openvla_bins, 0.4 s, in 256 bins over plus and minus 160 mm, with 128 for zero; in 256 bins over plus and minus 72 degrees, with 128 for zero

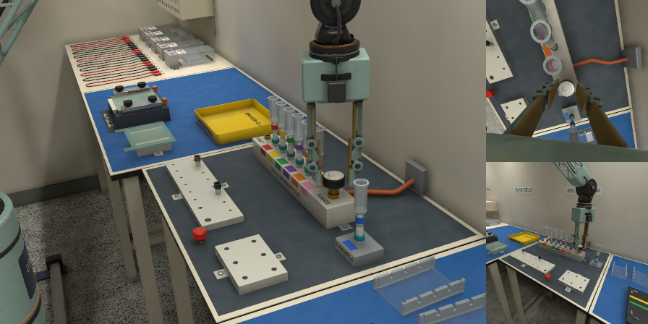R 182 22 1066, 7 90 43, 99 -3 -10, 51. Base. Camera 600, -7 -90 -44

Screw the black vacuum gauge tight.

128 128 128 124 72 101 74 128 128 128
